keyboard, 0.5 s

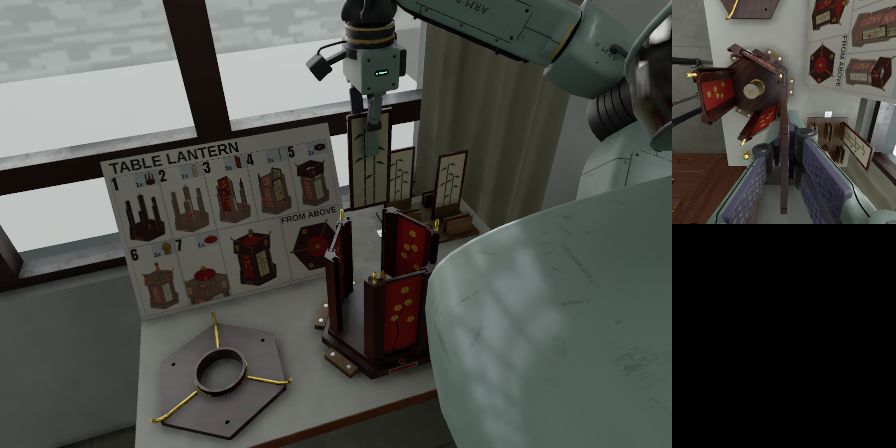R 37 325 608, 0 100 1, -30 -1 95, 4. Base. Camera 653, -3 62 79, 100 4 0

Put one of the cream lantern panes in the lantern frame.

> a4 s6 x4
